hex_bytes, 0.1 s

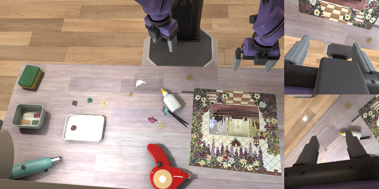R 2 776 564, 8 100 3, 77 -5 -63, 59. L 284 815 478, 0 100 0, -100 0 8, 94. Camera 993, -9 90 43, 100 10 0

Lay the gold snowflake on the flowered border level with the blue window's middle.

8398518897E681F8E96FB800800800800800800000
